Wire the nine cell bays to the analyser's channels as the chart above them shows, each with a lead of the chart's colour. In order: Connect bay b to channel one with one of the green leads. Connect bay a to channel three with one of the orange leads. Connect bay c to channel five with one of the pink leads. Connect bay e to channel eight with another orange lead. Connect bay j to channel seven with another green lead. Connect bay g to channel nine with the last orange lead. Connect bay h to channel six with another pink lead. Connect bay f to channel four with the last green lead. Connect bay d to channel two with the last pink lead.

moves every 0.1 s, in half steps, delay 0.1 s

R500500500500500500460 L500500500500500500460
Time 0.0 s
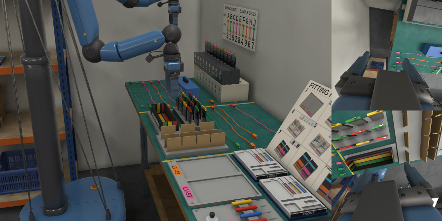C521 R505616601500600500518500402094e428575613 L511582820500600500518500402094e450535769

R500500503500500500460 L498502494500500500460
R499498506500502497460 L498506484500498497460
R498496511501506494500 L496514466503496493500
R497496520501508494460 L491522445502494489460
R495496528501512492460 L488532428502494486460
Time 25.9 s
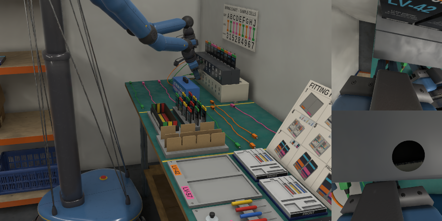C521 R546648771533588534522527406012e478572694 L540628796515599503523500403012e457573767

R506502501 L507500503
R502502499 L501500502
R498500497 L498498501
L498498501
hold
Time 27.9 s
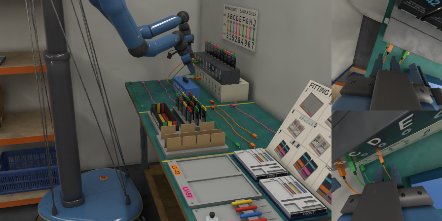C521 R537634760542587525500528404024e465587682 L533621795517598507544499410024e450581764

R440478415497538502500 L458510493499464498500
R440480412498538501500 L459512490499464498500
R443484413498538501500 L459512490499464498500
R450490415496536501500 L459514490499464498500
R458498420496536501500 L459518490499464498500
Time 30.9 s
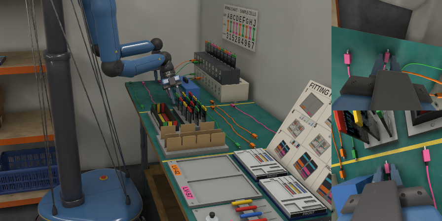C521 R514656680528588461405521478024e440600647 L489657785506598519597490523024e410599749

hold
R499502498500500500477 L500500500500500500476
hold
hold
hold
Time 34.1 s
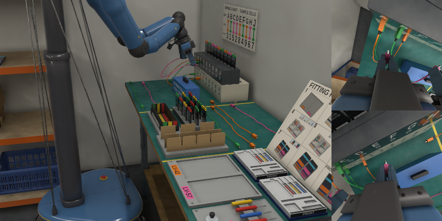C521 R539623744540592501501500400012e467585682 L527621780513599504539499408012e444586758

R518562502500470497500 L567532453503524500500
R513546501500478497500 L550528470502514499500
R506528501500486500500 L528520485499506498500
R500512500 L511510495499502498500
R499502498500498500500
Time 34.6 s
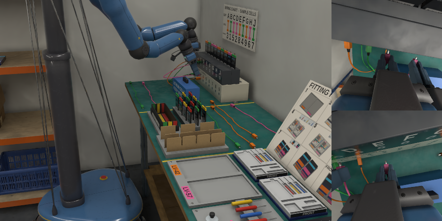C521 R543636744539592509522500402012e467587679 L541628770512599503523500403012e455579755

L498498501
hold
R502502499
R506512501
R510524503 L501500502
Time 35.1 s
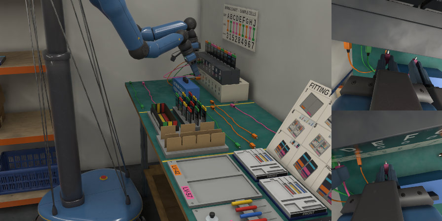C521 R543636744539592509523500403012e467587679 L541628770513599503523500403012e455579755

R512538504
R515548504 L504498502
R512542504
R508528501
R508514501 L503500500
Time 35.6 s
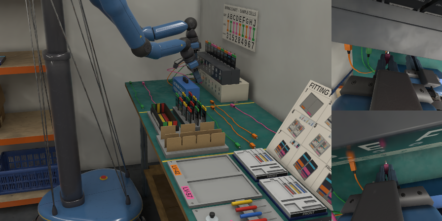C521 R547647745539592509522500403012e470585681 L542628771513599503523500403012e456578755

R514502502 L508498501
R518498504 L515498504
R520500503 L518498504
R521500505 L519500506
R522498504 L522498507
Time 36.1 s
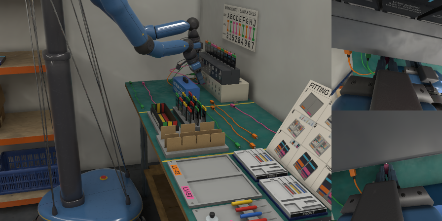C521 R551648746538592509523500403012e473582683 L544628771512599503523500403012e458575755

R522498504 L523498508
R523498505500500497500 L525498507
L523498508
hold
R511498502 L511498505
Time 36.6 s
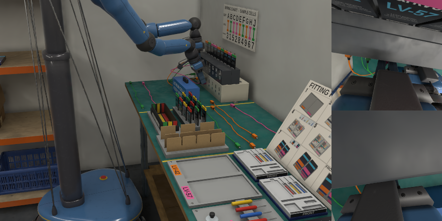C521 R552648747537592509523500403012e476579685 L546628772511599502523500403012e462572756

R503498500 L505498504
R499498498 L501498502
R495498496 L496498501
R495498496
hold
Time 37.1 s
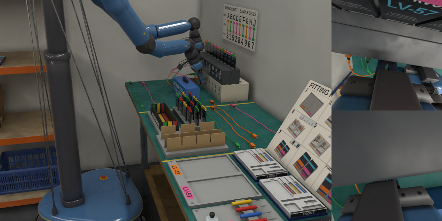C521 R552649747539592510523500403012e475581684 L546628772513599503523500403012e460574756

hold
R497498500500500500500 B500500500
hold
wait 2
R499498498500500500512 L497498500500500500512
hold
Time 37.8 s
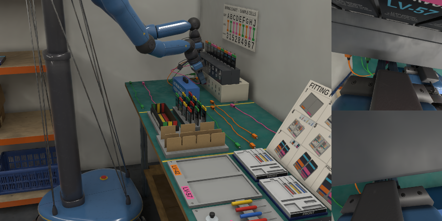C521 R552649747539592510523501403012e475581684 L546628772513599503523500403012e460574756

hold
hold
R494494499 L499496498
R486484498500502500500 L496488498500498500500
R477470492 L490476497500496500500
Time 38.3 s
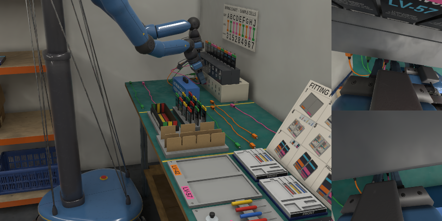C521 R551647746539592510523501403024e474581684 L546627772513599503523500403024e460574756

R465450481499506498500 L480462497500492497500
R457436464499510498500 L468456493501484494500
R459436438500516497500 L454464486504478492500
R464444418500522497500 L445474485505474489500
R472452405499526496500 L441482483505472489500
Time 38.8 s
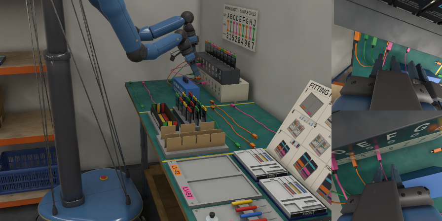C521 R542633736541591506513501401024e465589675 L537618770517598507537500407024e453581754

R476458400499528496500 L441486483505472489500
R476460397498528497500 L440488484505472489500
R476462397498528497500 L435490485505472489500
R476464397497528495500 L432492484507474490500
R475468395497528495500 L431492483507474490500
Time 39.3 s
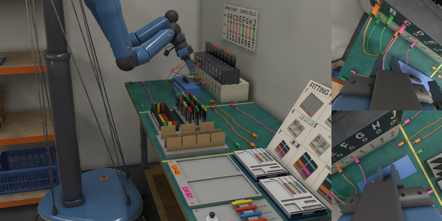C521 R534621708545589495488500401024e454596661 L520614765525595517560499420024e435592749

R474470394497530495500 L431492483506474488500
R472474395497530495500 L432494484507474490500
R475478402497528495500 L441496486507478490500
R478482417497524495500 L453498489507484493500
R487488443498516497500 L468500493504488495500
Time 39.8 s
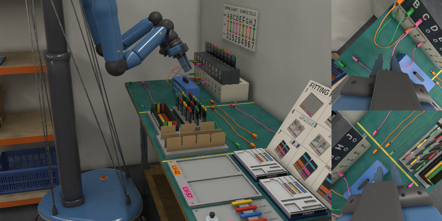C521 R527614681546587481463500407024e444599650 L502613761530591530576496435024e416598745

R494494467497510500500 L483500497
R498498487 L494500499500498500500
R500500497
hold
hold
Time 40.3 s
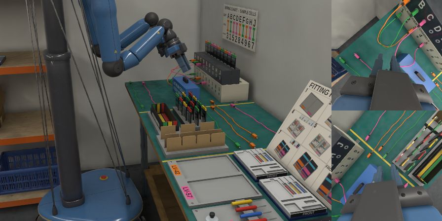C521 R525612675545586477457499410024e441599647 L499613760530590532579496439024e411599744

B500499500
B499493499
L500500500 B499484498
B498475496
B497467495
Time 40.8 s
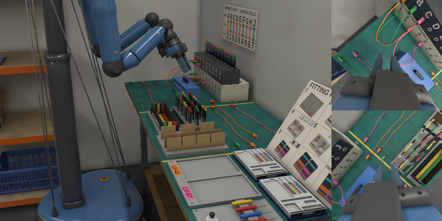C521 R526612671546586477457498410024e442599644 L500613756530590532579495438024e413599741

B496460494
B496454493
B495451493
B495449493
B495448492
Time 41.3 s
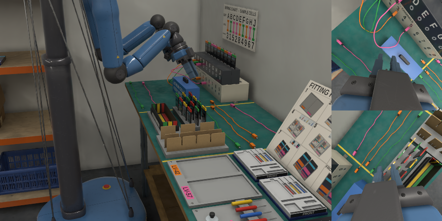C521 R533613643545586476454499411024e447599621 L509613729531590531577496436024e420599719

B495449492
B495451493
B496455494
B497461495
B497469495
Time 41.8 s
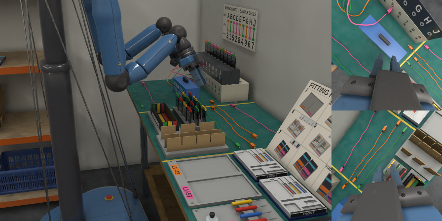C521 R538613613544586475452499412024e452599593 L517612700532590531575496434024e428599691

B498477496
B499485498
hold
hold
hold
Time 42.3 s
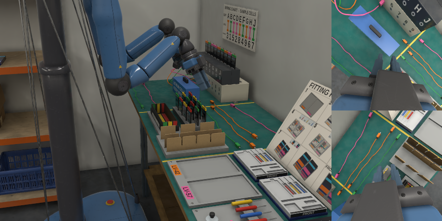C521 R540613603544586475451499413024e454599582 L520612690532590530575496434024e431599680

hold
hold
hold
hold
hold
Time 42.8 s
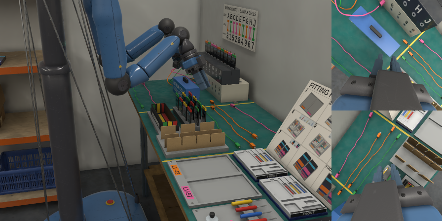C521 R540613603544586474451499413024e454599582 L519613690532590530575496434024e431599680

hold
R504502499500502500500 L507504503497496500500
R514508495500506500500 L517508503497490500500
R529518489500514500500 L533514501494482499500
R541526486500518500500 L548520503492476499500
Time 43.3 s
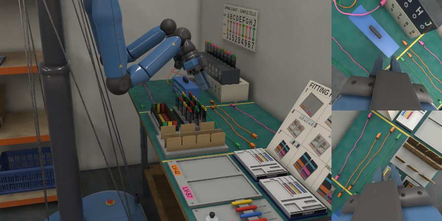C521 R542614603543586473448499415024e455599582 L522614691531590530578494438024e433598680

R552532483500524500500 L557526504490470500500
R559536480500528500500 L557530504489466498500
R561538479500528497500 L556532502488464496500
R561538479500528497500 L554532501488466496500
R563538478500530500500 L550532499489466495500
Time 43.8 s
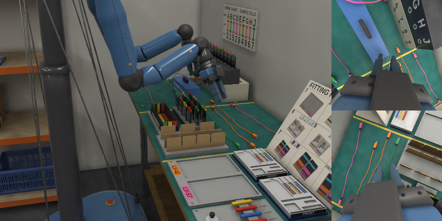C521 R558624597535586463429499430024e466598587 L537622692522593529593488466024e447595680

R563538478500530500500 L548536498489466495500
R563538478502530499500 L545538495489466495500
R564538479500528497500 L543540494489466495500
R563538478499528498500 L540542491488466494500
R559538480500528500500 L536542489488466494500
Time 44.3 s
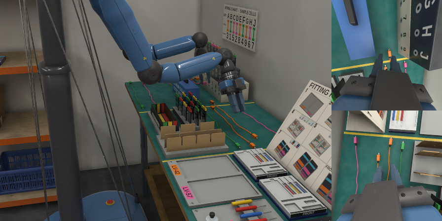C521 R575635591524586454412499453024e484592591 L550633691517595526599483500024e460589680

R553534485502524499500 L529540489491468494500
R544526486502520499500 L525536490491472494500
R529516489502514499500 L516526491494480495500
R517508493500508497500 L509514496496488498500
R506504498 L505504497
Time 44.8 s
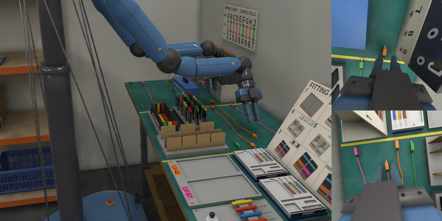C521 R587642587514586451404500471024e502582594 L557643688515596523594480526024e468584679

R503500500500500500500
hold
L498500501
R497502500 L498502501
R499512498 L501512502
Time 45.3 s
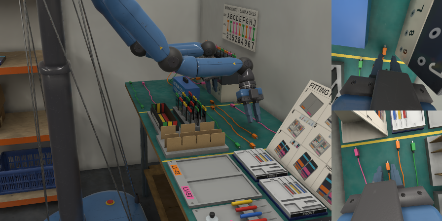C521 R588643587514586450404500472024e504580594 L558643688514596522594480527024e469583679

R500526497 L501528502
R502544496500502500500 L501546502
R503558493 L502558503
R504550495 L502550503
R500532497 L501534502
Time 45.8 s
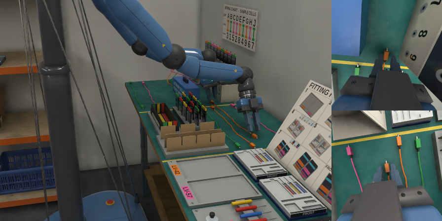C521 R588654585514586450404499473024e507578595 L558654689514596522594480527024e471582679

R500514500 L500516500
hold
R500498500
R500500500500500500476 L500500500499498498476
R500500500
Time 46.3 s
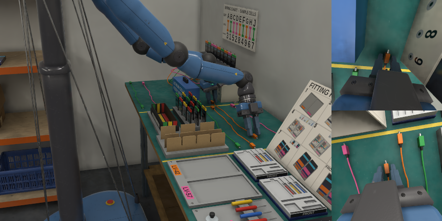C521 R589657585514586450404500473024e509576595 L558657689515596522594479527024e472581679

L500500500500500500500
hold
hold
hold
hold
hold
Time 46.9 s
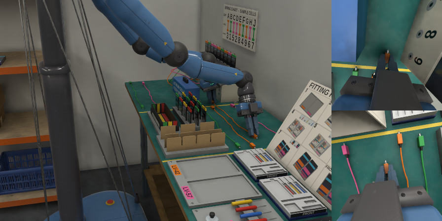C521 R588657585514586450404500473012e509575595 L558657689515596522594479528012e472581679

R499490506500496500500 L499494498502504499500
R498478514500494500500 L498484497502510499500
R492464530500488497500 L497468495500518497500
R489452550500480497500 L493454497500524497500
R485454569499474496500 L486452512502530499500
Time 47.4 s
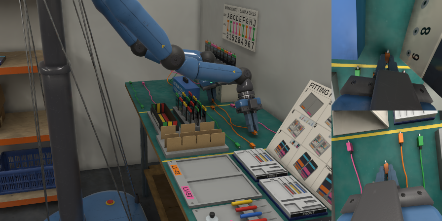C521 R588652589517586452405501467012e504580595 L558653688518596521595478520012e469584679

R488460587501470494500 L484454526501534502500
R487468595503468493500 L486460539502534503500
R488470597504468495500 L486466549501534504500
R488470597504468495500 L485468552502534506500
R488470597505468494500 L485466552503534505500
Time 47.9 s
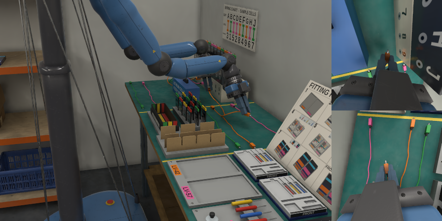C521 R585642612534585460419506442012e493586600 L554641696522596516597479489012e461588684

R485472596507468495500 L484466553503534505500
R482472596505468497500 L484468553502534506500
R478474597505466497500 L485470555502534506500
R473476597507466495500 L483472556502534506500
R471478597507466495500 L484476558503534505500
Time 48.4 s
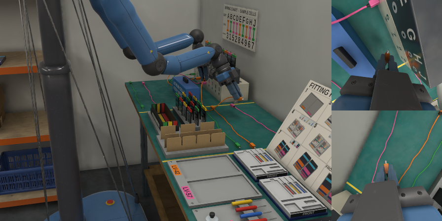C521 R580634639548585477441512420012e487587606 L550633711522597511589484458012e460589690

R468480596507466495500 L486478559505534507500
R464484594508466497500 L484478560505534507500
R459486590506468498500 L483480563505534507500
R454488591506466498500 L485484565506534508500
R450490592507466500500 L486486564506534508500
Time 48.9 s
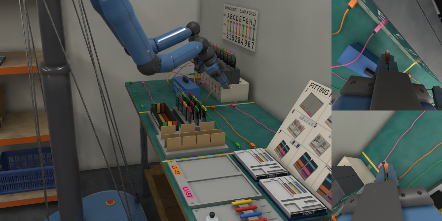C521 R571629666555583499470519407012e482588611 L546627728520598507571491430012e461587697

R448492589507466500500 L489490557505534507500
R448492589509466499500 L495496548505534507500
R449498587507466500500 L501502539503534505500
R456508580506468501500 L506506530504534502500
R471526567506470501500 L511510519504532502500
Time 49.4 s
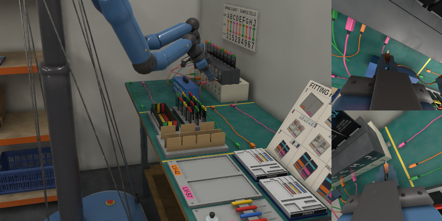C521 R557627691552582522501525403012e477588615 L544625742516599505545498411012e464583705

R487540551503472500500 L515510511503528500500
R496538530503480500500 L513508505500520500500
R502528513501490502500 L506506501500512500500
R502512503500496500500 L503502500
R500502500
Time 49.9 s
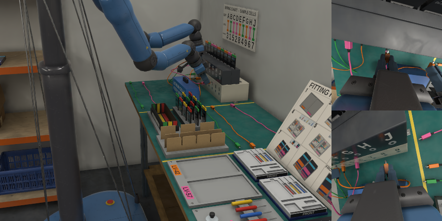C521 R553635703546582534521527406012e479585618 L547628746516599503523499403012e467581707

hold
hold
R502506503
R505516507
R508528511500500503500 L502498499
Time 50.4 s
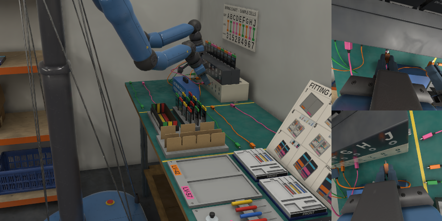C521 R553636704546582535522527406012e479585619 L547628746516599503523500403012e467581707

R510538515 L503498500
R510538515
R506536513
R504526509 L500498500
R502516506 L502498499
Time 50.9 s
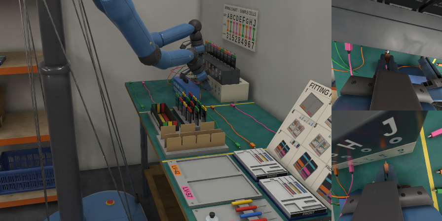C521 R556646707545583534522527406012e483580624 L547628746516599503523500403012e468580708

R508508504 L506498501
R515502504 L508500501
R518500504 L514500502
R518498504 L518500504
R520498503 L521498505
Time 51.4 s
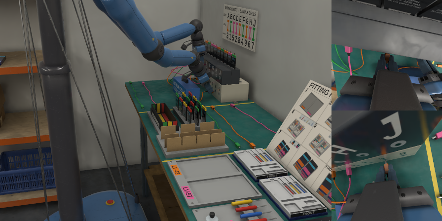C521 R559649709545583535522527406012e486576628 L549628746516599503523500403012e469579708

R523500505 L522500507
R525500507500500500500 L525500507
R525500507 L526500509
R525500507
hold
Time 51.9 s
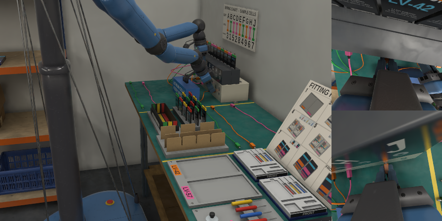C521 R561648709543584534522527406012e490571631 L552627746514599503523499403012e473575710

R511500505 L511500505
R507500503 L505500504
R501500502 L501500502
R497500500 L497500500
hold
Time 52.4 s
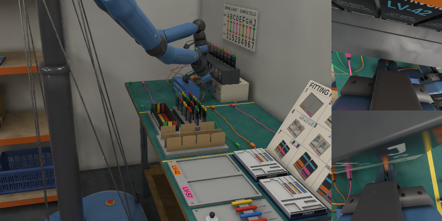C521 R561648709544583534522527406012e489573630 L552627747515599503523499403012e472576709

hold
hold
hold
L497500500
L494498499
hold
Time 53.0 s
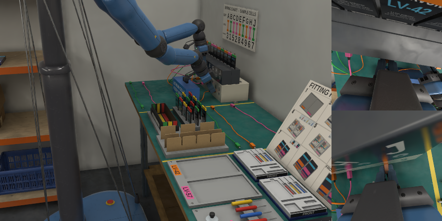C521 R561648709544583534522527406012e489574629 L552628747516599504523500403012e471577709

hold
L497498500500500500500
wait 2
L497498500
L499498498500500500500
hold
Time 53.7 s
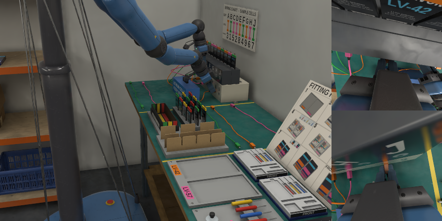C521 R561648709544583534522527406012e488574629 L552628747517599504523500403012e471577709

hold
hold
R497500500500500500512 L498498501500500500512
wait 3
R497498500
hold
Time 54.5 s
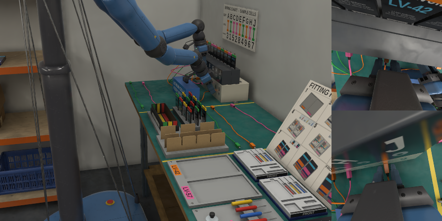C521 R561649709545583534522527406023e488574629 L552627747517599504523500403024e471577709

hold
R497494495 L496494498500498500500
R490488485 L490482497501494502500
R479480466500506503500 L487472489500488500500
R468468444500512503500 L487464478500480497500
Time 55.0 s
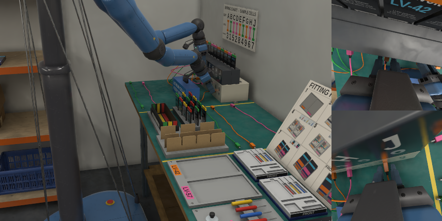C521 R560647708544583534522527406024e486577627 L551626747516599504525500403024e470578708

R472468422497518502500 L489472464503474498500
R486476400495526503500 L493488449503470498500
R500486390495532506500 L496500439502466496500
R507492389493534507500 L498504438504466495500
R512494389493534507500 L498506438504468495500
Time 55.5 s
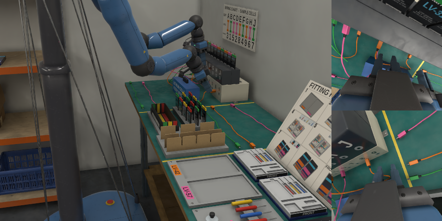C521 R554640685547585523502525403024e476590610 L548620735517598511549501413024e466583701

R511494387494536509500 L498506438505466497500
R511494387494536509500 L496506439505466497500
R511494387494536509500 L496508439505468497500
R512496386495536511500 L496510439505468497500
R513500388497536510500 L498512438505466497500
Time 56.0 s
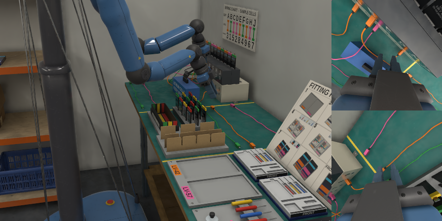C521 R557639654544590504468519407024e472595599 L548622718516596521574502433024e463587691

R512502389497536510500 L498516438505466497500
R512502389497536510500 L495520437505466497500
R515504389498536511500 L493520439507466495500
R513504390498534511500 L493520439505468497500
R513504390500534510500 L495524437506468498500
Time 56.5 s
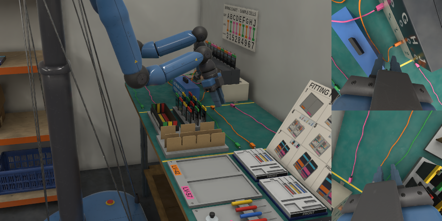C521 R560639624533594489438513423024e472596591 L547627701511594531592502461024e462588682

R514506392500536510500 L496526439506466498500
R515508394501536512500 L494528440506466498500
R514508395503534510500 L494528440506466498500
R513508393503534510500 L493528439506468498500
R514508395503534510500 L493530439506468498500
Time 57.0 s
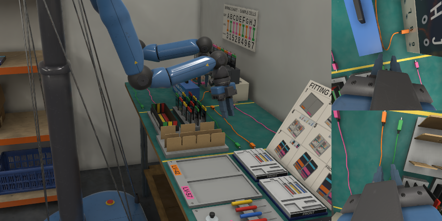C521 R564641594518597482415507448024e476596585 L545634684502592539600501492024e465586674

R513508400503532508500 L494530443504468499500
R511508409505530507500 L496528449503472498500
R509506430505524507500 L497520461503478498500
R506504454501514504500 L496512473503486500500
R503502476500508503500 L498506487500494500500
